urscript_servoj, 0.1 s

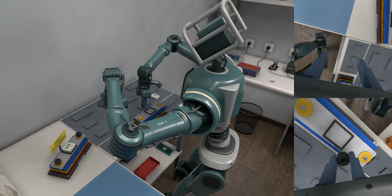R joints 102 25 -108 110 -84 75 -136, 391 -59 115, 0 -1 -100, -63 78 -1, 26. L joints 114 67 -95 120 -73 100 -48, 366 277 250, 0 0 -100, 98 -22 0, 63. Torso joints 423. Base. Camera -73 918 849, 35 -77 -54, -91 -42 2
servoj([1.7817, 0.4342, -1.8820, 1.9213, -1.4652, 1.3052, -2.3786]) # right
rq_move(195) # right
servoj([1.9833, 1.1684, -1.6538, 2.1001, -1.2794, 1.7421, -0.8389]) # left
rq_move(108) # left
set_torso([0.423])
set_base([0.000, 0.000, 0.0000])

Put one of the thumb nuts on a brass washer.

servoj([1.7685, 0.3006, -1.8596, 1.8376, -1.4481, 1.3065, -2.6162]) # right
rq_move(212) # right
servoj([1.9855, 1.1675, -1.6523, 2.0994, -1.2763, 1.7441, -0.8380]) # left
set_torso([0.422])
set_base([0.000, 0.000, -0.0002])
